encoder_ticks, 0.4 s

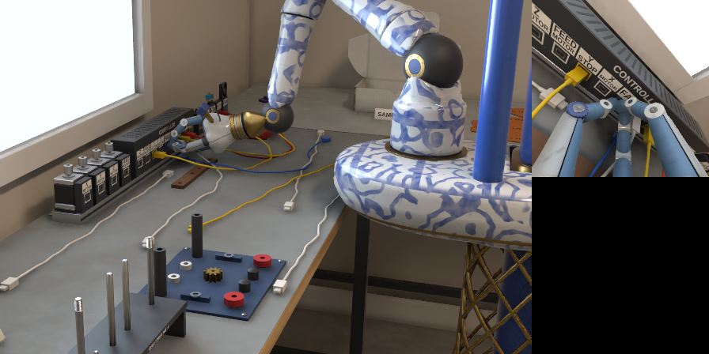R joints 34 56 19 124 -22 -64 64, 627 -81 52, 95 7 -32, 13 -97 19, 0, tips 0 -11 144, 3 -2 141, -1 8 142. Torso joints 583. Base. Camera -40 1513 527, 26 -92 -31, -96 -28 2
2438,2688,2262,3455,1794,1325,2773,0,0,-11,144,3,-2,141,-1,8,142,583,0,0,2048

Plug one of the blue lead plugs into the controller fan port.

2441,2686,2262,3451,1787,1331,2777,0,0,0,139,-6,-3,136,7,-4,135,584,0,0,2048
